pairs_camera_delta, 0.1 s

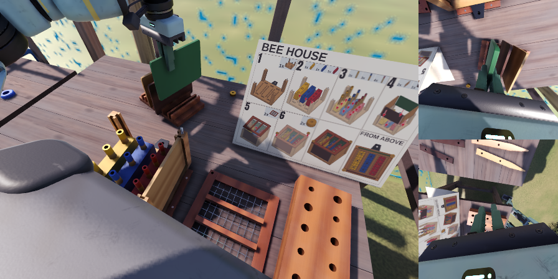R 473 89 155, 0 62 78, 3 78 -62, 14. L -113 -207 513, 0 62 78, -74 -53 42, 7. Base. Head 29 51. Camera 479, 0 -62 -78

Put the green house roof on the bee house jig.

R: position x=+0 y=+0 z=+0 | L: position x=-1 y=-13 z=-34 rotation rx=+0.0 ry=-2.1 rz=-2.8 grip=-7 | base forward=+0 left=+0 turn_left=+0.0
